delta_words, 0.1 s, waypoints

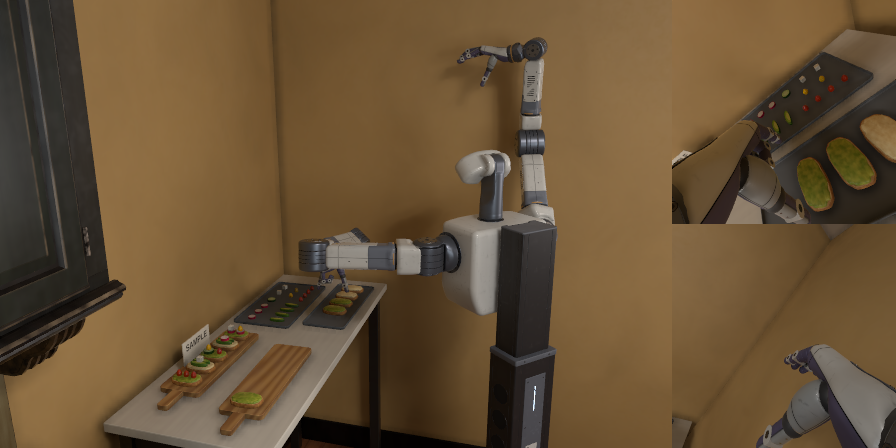R 479 4 2112, -60 73 35, -61 -69 40, 96, tips 15 -12 123, 21 106 124, 4 106 125, -13 107 122, -28 104 102. L -32 769 2023, 0 100 0, 95 0 -32, 67, tips 15 9 124, 15 -102 125, 6 -43 74, -10 -40 67, -21 -39 60. Base. Camera 871, -1 25 97, 100 2 0

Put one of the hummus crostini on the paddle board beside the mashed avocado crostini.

R left 1 tipaway 0 L right 40 down 21 away 111 ccw 2 open 1t500500499i500500500m500500500r500500500l499500499 B500500500
